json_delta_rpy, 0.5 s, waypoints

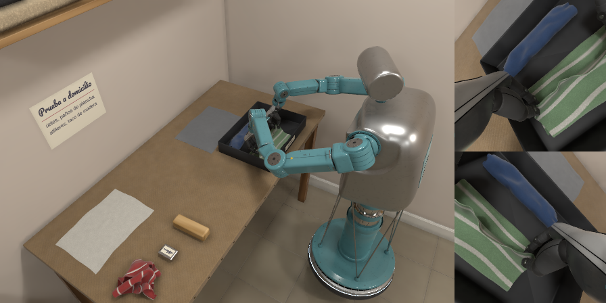R 554 -103 861, -46 0 -89, 89 0 -46, 0, tips 16 42 122, 22 53 124, 4 53 124. L 554 108 861, -46 0 -89, -89 0 46, 0, tips 15 -40 125, 24 -51 126, 4 -49 126. Base. Camera -51 1199 2006, 43 -60 -68, -84 -55 -6

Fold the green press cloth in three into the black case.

{"right": {"position": {"x": 25.5, "y": -0.1, "z": -24.4}, "rotation": {"roll": 0.1, "pitch": 7.4, "yaw": 0.1}, "thumb": {"thumb_x": 0.9, "thumb_y": 7.6, "thumb_z": -2.8}, "index": {"index_x": -0.6, "index_y": -4.8, "index_z": -1.9}, "middle": {"middle_x": 0.1, "middle_y": 0.1, "middle_z": -0.3}}, "left": {"position": {"x": 24.9, "y": 0.1, "z": -23.7}, "rotation": {"roll": 0.0, "pitch": 7.0, "yaw": -0.1}, "thumb": {"thumb_x": 1.1, "thumb_y": -16.8, "thumb_z": -6.3}, "index": {"index_x": -3.3, "index_y": 11.7, "index_z": -4.8}, "middle": {"middle_x": 0.3, "middle_y": 4.7, "middle_z": -2.4}}, "base": {"forward": 0.0, "left": 0.1, "turn_left": 0.0}}
